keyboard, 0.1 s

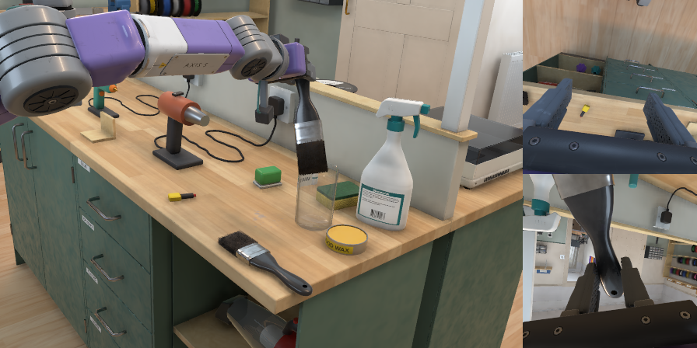R 83 224 993, 46 34 82, -88 30 37, 30. L -353 286 1003, 0 100 0, -63 0 78, 94. Camera 539, 2 39 92, 100 -6 0

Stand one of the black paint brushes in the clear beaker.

R> d7 r4 w1 i3 e3 j1 x30
